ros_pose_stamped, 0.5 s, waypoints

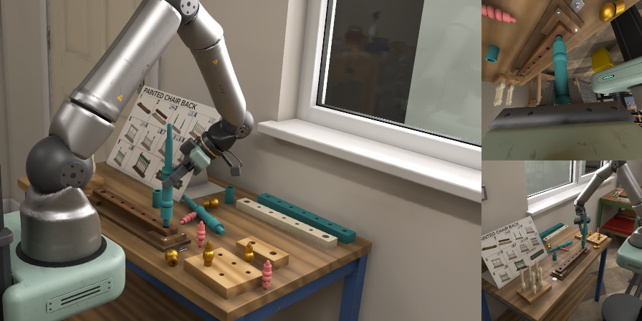R 393 127 164, -51 50 -70, -70 -71 0, 24. Base. Camera -441 -921 657, 68 66 -31, 71 -70 7
pose: {position: {x: 0.3933, y: 0.1270, z: 0.1636}, orientation: {x: -0.853, y: 0.351, z: 0.357, w: 0.147}}
gripper: {position: 0.0244}
base: {forward: 0.0000, left: 0.0000, turn_left: 0.000}

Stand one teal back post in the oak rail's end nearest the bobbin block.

pose: {position: {x: 0.3928, y: 0.1276, z: 0.1519}, orientation: {x: -0.853, y: 0.351, z: 0.357, w: 0.146}}
gripper: {position: 0.0000}
base: {forward: 0.0000, left: -0.0002, turn_left: 0.000}
